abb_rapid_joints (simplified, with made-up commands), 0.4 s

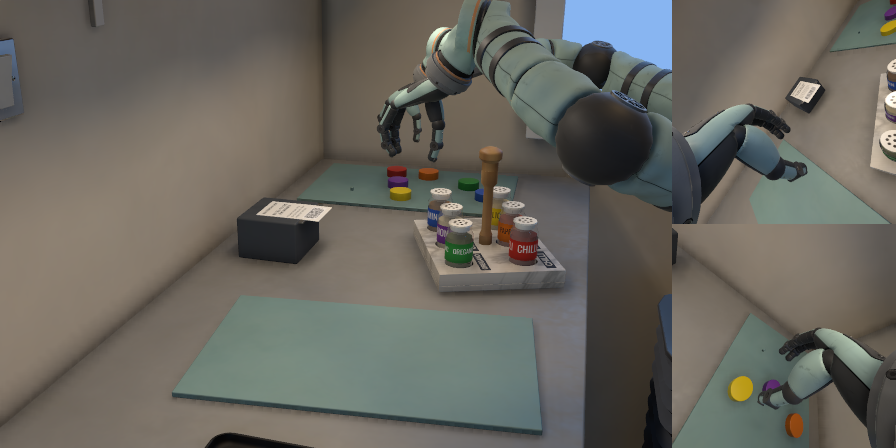R joints 105 68 -78 69 100 -80 67, 703 -344 145, 0 0 -100, 96 -27 0, 58, tips 13 4 105, 20 75 106, 5 74 105. L joints 118 64 -71 97 113 -92 75, 583 120 239, 1 -1 -100, -97 26 -1, 47, tips 13 -10 104, 20 -69 105, 6 -69 106. Torso joints 158. Base. Camera 370 1195 530, 27 -90 -35, -96 -29 -1
T_ROB_R: MoveAbsJ [104.6,68.1,-78.0,69.1,99.8,-80.4,66.7], v10, fine, tool0;
T_ROB_R: g_MoveTo 57.9;
T_ROB_R: Set_thumb [12.7,4.0,104.8];
T_ROB_R: Set_index [20.3,74.7,105.6];
T_ROB_R: Set_middle [5.0,74.4,105.2];
T_ROB_L: MoveAbsJ [117.5,64.2,-70.8,97.0,113.1,-91.7,74.6], v10, fine, tool0;
T_ROB_L: g_MoveTo 46.7;
T_ROB_L: Set_thumb [12.6,-9.8,104.4];
T_ROB_L: Set_index [20.5,-68.7,105.1];
T_ROB_L: Set_middle [5.8,-69.4,105.5];
Set_torso [157.6];
Set_base [0.0,0.0,0.0];

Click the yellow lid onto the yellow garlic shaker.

T_ROB_R: MoveAbsJ [97.1,68.9,-76.9,71.8,95.4,-71.0,60.6], v150, fine, tool0;
T_ROB_R: g_MoveTo 58.2;
T_ROB_R: Set_thumb [12.7,4.1,104.7];
T_ROB_R: Set_index [20.3,74.4,105.5];
T_ROB_R: Set_middle [5.0,74.1,105.2];
T_ROB_L: g_MoveTo 46.9;
T_ROB_L: Set_thumb [12.6,-9.7,104.4];
T_ROB_L: Set_index [20.4,-68.4,105.1];
T_ROB_L: Set_middle [5.8,-69.8,105.5];
Set_base [0.0,0.1,0.0];
